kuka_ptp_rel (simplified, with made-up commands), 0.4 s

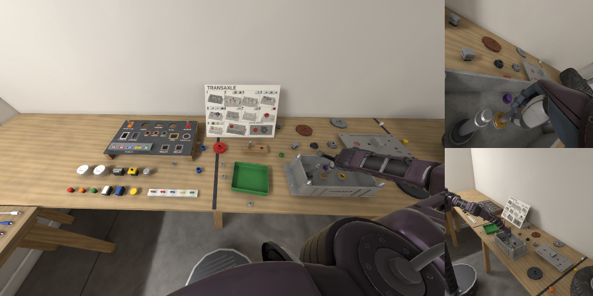R joints 86 98 -126 94 34 -45 100, 292 -605 104, -1 -4 -100, 40 -92 3, 8, tips 13 28 104, 20 47 105, 5 51 105, -8 35 48, -18 34 43. Torso joints 804. Base. Head -20 50. Camera 122 -31 671, 60 -22 -77, -34 -94 0

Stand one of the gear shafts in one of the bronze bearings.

PTP_REL {A1 -0.15, A2 -0.41, A3 -0.44, A4 -0.34, A5 -0.27, A6 0.35, A7 0.69}
GRIP(0.0)
